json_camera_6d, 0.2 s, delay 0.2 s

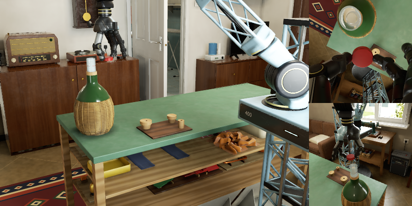R -222 -221 1495, 0 96 30, 53 -25 81, 44, tips 0 -30 176, 30 95 176, 0 37 178, -30 95 176. Base. Camera 612, -1 -95 -30
{"arm": {"position": [-0.222, -0.221, 1.495], "rotation": [-0.848, -0.159, 0.506, 0.530, -0.250, 0.810], "gripper": 0.044, "thumb": [0.000, -0.030, 0.176], "index": [0.030, 0.095, 0.176], "middle": [0.000, 0.037, 0.178], "ring": [-0.030, 0.095, 0.176]}, "base": [0.000, 0.000, 0.000]}

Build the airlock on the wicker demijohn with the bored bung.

{"arm": {"position": [-0.281, -0.250, 1.499], "rotation": [-0.849, -0.161, 0.504, 0.529, -0.245, 0.813], "gripper": 0.029, "thumb": [0.000, -0.019, 0.172], "index": [0.030, 0.094, 0.176], "middle": [0.000, 0.019, 0.173], "ring": [-0.030, 0.094, 0.176]}, "base": [0.000, 0.000, 0.000]}
